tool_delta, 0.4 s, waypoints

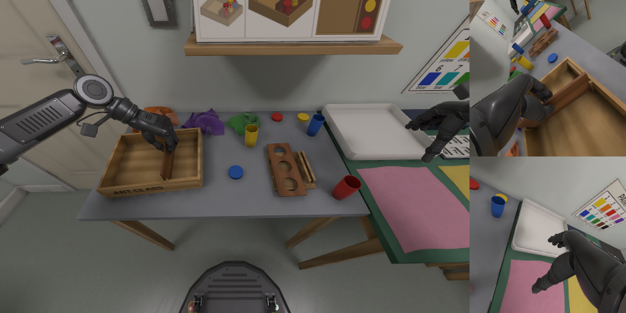R 468 299 287, 0 100 0, 34 0 94, 96, tips 15 -12 123, 21 106 124, 4 106 125, -13 107 122, -28 104 102. L -216 398 342, 4 100 0, -100 4 -4, 0, tips 15 -37 124, 24 -53 125, 6 -51 125, -10 -43 56, -22 -42 51. Base. Head 0 42. Camera 471, 0 79 62, 100 0 0

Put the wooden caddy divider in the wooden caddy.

R500500500 L500500502500500500499t497475489i498508497m498518488r500500500l500500500 B500500500
